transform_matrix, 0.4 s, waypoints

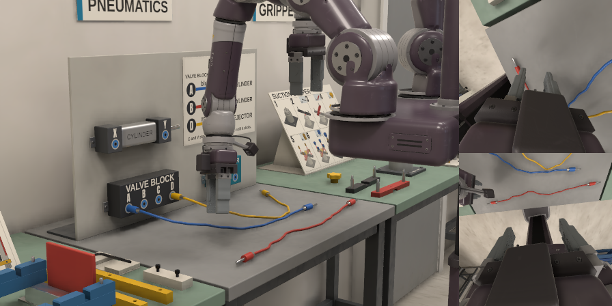R 284 -40 346, 0 0 -100, 0 -100 0, 94. L 376 193 102, -12 21 -97, 82 -53 -22, 39. Base. Camera -421 1400 488, 53 -83 -18, -84 -54 0
right matrix: 1.000 0.000 -0.002 0.284 0.000 -1.000 -0.001 -0.040 -0.002 0.001 -1.000 0.346; gripper: 0.094
left matrix: 0.562 0.819 -0.120 0.376 0.820 -0.531 0.214 0.193 0.111 -0.219 -0.969 0.102; gripper: 0.039
base: 0.000 0.000 0.000

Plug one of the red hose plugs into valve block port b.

right matrix: 1.000 0.000 -0.001 0.284 0.000 -1.000 -0.001 -0.040 -0.001 0.001 -1.000 0.346
left matrix: 0.093 0.995 -0.043 0.303 0.963 -0.079 0.258 0.196 0.253 -0.065 -0.965 0.068
